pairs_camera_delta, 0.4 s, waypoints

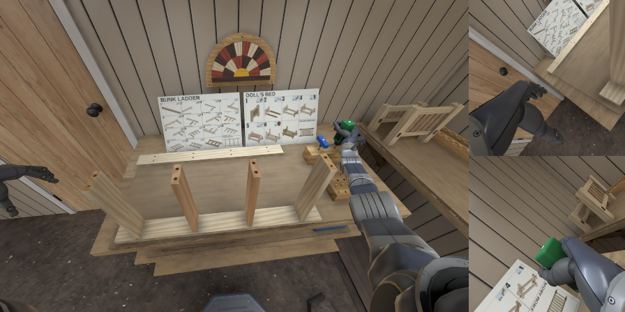R 491 -156 810, -37 -71 59, 92 -35 16, 0, tips 19 35 124, 21 48 114, 4 35 105, -10 37 108, -25 52 105. L -573 111 487, 0 71 71, -23 69 -69, 94, tips 15 8 124, 21 -102 126, 4 -101 125, -12 -102 121, -28 -100 105. Base. Head -4 45. Camera 1486, 0 -71 -71

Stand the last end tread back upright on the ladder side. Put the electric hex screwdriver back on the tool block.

R: position x=-1 y=+0 z=-3 rotation rx=+0.3 ry=+0.1 rz=-0.2 thumb thumb_x=-4 thumb_y=+19 thumb_z=-6 index index_x=-2 index_y=-14 index_z=-8 middle middle_x=+0 middle_y=-2 middle_z=-1 ring ring_x=-1 ring_y=-5 ring_z=-3 little little_x=+2 little_y=-4 little_z=-1 | L: position x=-1 y=+1 z=-2 rotation rx=+0.1 ry=+0.0 rz=-0.1 grip=+1 thumb thumb_x=+0 thumb_y=+0 thumb_z=+0 index index_x=+0 index_y=+0 index_z=+0 middle middle_x=+0 middle_y=+0 middle_z=+0 ring ring_x=+0 ring_y=+0 ring_z=+0 little little_x=+0 little_y=-1 little_z=+0 | base forward=+0 left=+0 turn_left=+0.0
